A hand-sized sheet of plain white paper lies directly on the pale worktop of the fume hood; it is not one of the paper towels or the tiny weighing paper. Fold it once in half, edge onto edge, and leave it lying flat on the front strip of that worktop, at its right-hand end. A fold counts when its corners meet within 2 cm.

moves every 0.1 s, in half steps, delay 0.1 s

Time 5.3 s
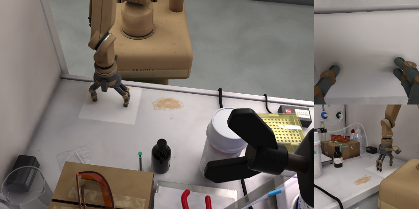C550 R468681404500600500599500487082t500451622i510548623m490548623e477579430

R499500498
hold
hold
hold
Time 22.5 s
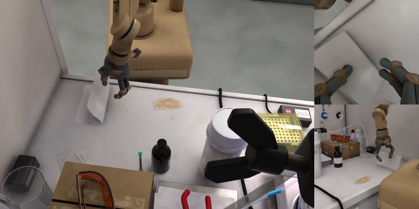C550 R471667404475597504581524447038t500472622i510525622m490524622e487573437

R494508505521454516500t500498500
R493508501513476510500
R493506498505490503500t500498500i500502500
hold
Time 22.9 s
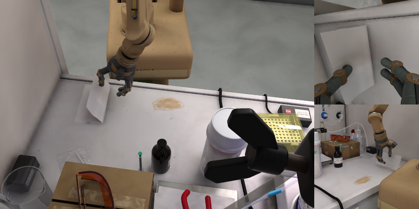C550 R470668405460592506591540486043t500470622i510528623m490528623e490574435

R497500500500500500500
R500500500
hold
R496502501
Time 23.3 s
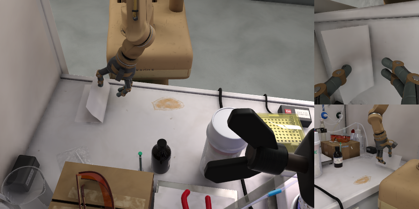C550 R470668405460591506591541488045t500470622i510529623m490529623e490574434

R486510509500492500500
R476518515500484500500
R470526514500488500500
R471532506
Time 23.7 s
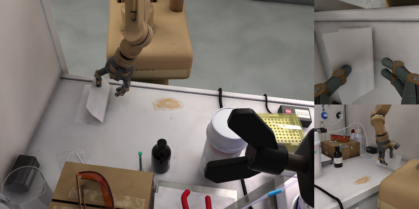C550 R467670407459591504591541493045t500470622i510529623m490529623e489574435

R477530500499500496500
R482526500500500490500
R486518501500500482500
R488514502499500473500
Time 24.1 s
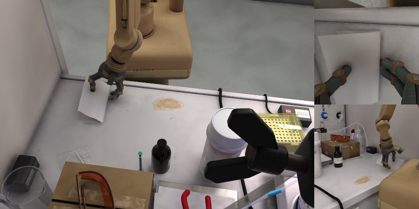C550 R463677408463593503593537495045t500470622i510529623m490529623e485577431

R489510499498500466500
R490508498498500463500
R493508498498500468500
R496508498497500474500
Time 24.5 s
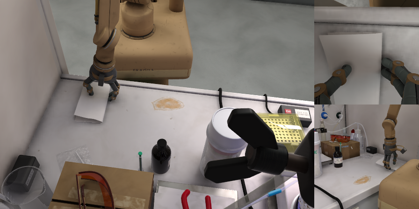C550 R461679408486599502599514494045t500470622i510529623m490529623e477577432

R497506497499498483500
R499504498500498490500
Rm500501500
hold
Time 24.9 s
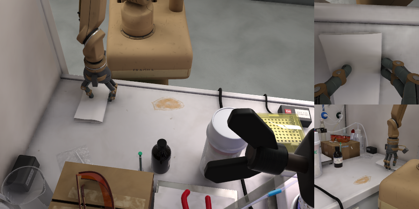C550 R461681408500600500600500494045t500470622i510529623m490528623e472578433

hold
Rt500509500i500492500m500493500
Rm500485499
Ri500488500m500483499
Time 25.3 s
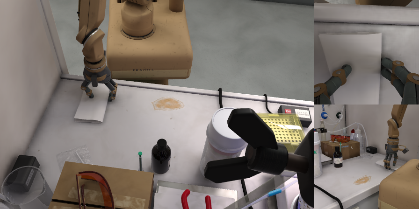C550 R461681408500600500600500494044t500470622i510529623m490528623e472578433

Ri500492499
Ri500495499
Ri500498499
Ri500499500
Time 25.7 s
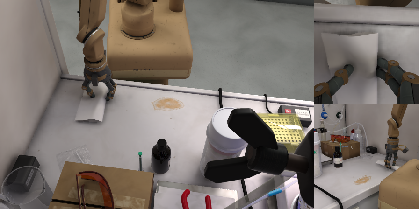C550 R461680408500600500600500494034t500473623i510522623m490519624e473578433

hold
hold
R499504498
hold
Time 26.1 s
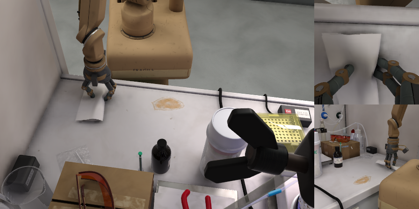C550 R461680408500600500600500494031t500474623i510522623m490515623e473578433

R502504499
R504504499
R509504498
R513502497
R514502499
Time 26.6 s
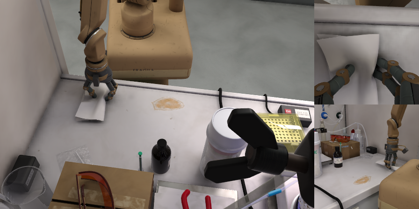C550 R462680408500600500600500494028t500475623i510522623m490514623e473578433

R512502498
R509500498
hold
hold
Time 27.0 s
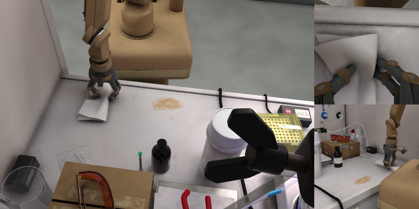C550 R465680408500600500600500494026t500477623i510521623m490513623e475578433

R499502498
hold
Rt500497500i500504500m500514501
R499500498t500492500i500508500m500521500
R496498498t500490500
Rt500491499m500509499
